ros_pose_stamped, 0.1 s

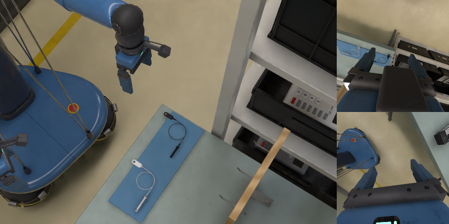R 405 -196 131, 17 13 -98, 94 -31 12, 94. L 442 209 131, 14 -8 -99, -26 96 -12, 94. Base. Camera 938 -203 1410, -26 28 -92, 73 68 0
right_pose: {position: {x: 0.4046, y: -0.1960, z: 0.1310}, orientation: {x: -0.803, y: -0.586, z: -0.108, w: 0.004}}
right_gripper: {position: 0.0940}
left_pose: {position: {x: 0.4425, y: 0.2086, z: 0.1312}, orientation: {x: -0.135, y: 0.987, z: -0.050, w: 0.066}}
left_gripper: {position: 0.0940}
base: {forward: 0.0000, left: 0.0000, turn_left: 0.000}

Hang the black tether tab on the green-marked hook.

right_pose: {position: {x: 0.4033, y: -0.1955, z: 0.1315}, orientation: {x: -0.803, y: -0.586, z: -0.109, w: 0.003}}
left_pose: {position: {x: 0.4411, y: 0.2091, z: 0.1316}, orientation: {x: -0.135, y: 0.987, z: -0.050, w: 0.067}}
base: {forward: 0.0131, left: -0.0050, turn_left: 0.000}
